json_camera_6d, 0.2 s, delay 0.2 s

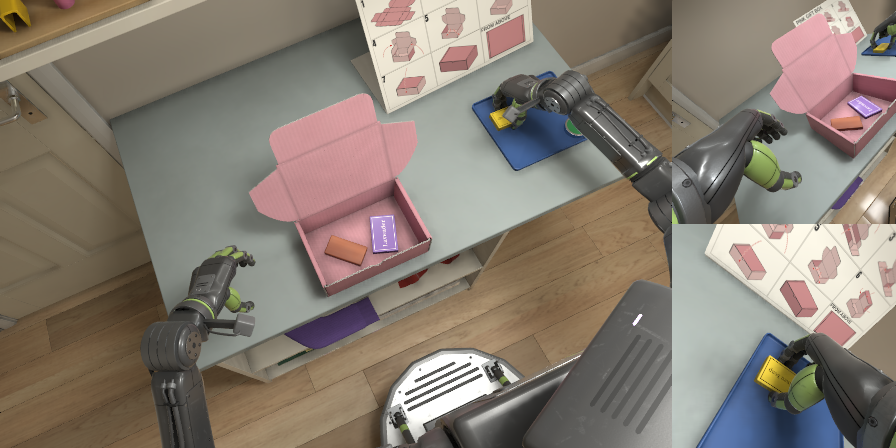R 400 -257 1148, 10 37 92, -40 -84 38, 40, tips 15 15 124, 24 70 126, 6 70 125, -10 40 60, -21 40 54. L -159 107 883, 33 21 92, 9 96 -25, 62, tips 15 -8 124, 21 -85 126, 4 -86 125, -12 -85 121, -27 -88 109. Base. Camera 1867, -9 -38 -92
{"right": {"position": [0.400, -0.257, 1.148], "rotation": [-0.911, 0.406, -0.069, -0.401, -0.835, 0.376], "gripper": 0.040, "thumb": [0.015, 0.015, 0.124], "index": [0.024, 0.070, 0.126], "middle": [0.006, 0.070, 0.125], "ring": [-0.010, 0.040, 0.060], "little": [-0.021, 0.040, 0.054]}, "left": {"position": [-0.159, 0.107, 0.883], "rotation": [0.940, -0.161, -0.300, 0.085, 0.964, -0.250], "gripper": 0.062, "thumb": [0.015, -0.008, 0.124], "index": [0.021, -0.085, 0.126], "middle": [0.004, -0.086, 0.125], "ring": [-0.012, -0.085, 0.121], "little": [-0.027, -0.088, 0.109]}, "base": [0.000, 0.000, 0.000]}

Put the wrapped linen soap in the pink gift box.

{"right": {"position": [0.400, -0.259, 1.142], "rotation": [-0.911, 0.408, -0.066, -0.401, -0.832, 0.383], "gripper": 0.025, "thumb": [0.016, 0.029, 0.123], "index": [0.023, 0.062, 0.124], "middle": [0.006, 0.064, 0.123], "ring": [-0.010, 0.041, 0.057], "little": [-0.021, 0.040, 0.052]}, "left": {"position": [-0.158, 0.106, 0.883], "rotation": [0.940, -0.161, -0.299, 0.085, 0.964, -0.252], "gripper": 0.062, "thumb": [0.015, -0.008, 0.124], "index": [0.021, -0.085, 0.126], "middle": [0.004, -0.086, 0.125], "ring": [-0.012, -0.086, 0.121], "little": [-0.027, -0.088, 0.109]}, "base": [0.000, 0.000, 0.000]}
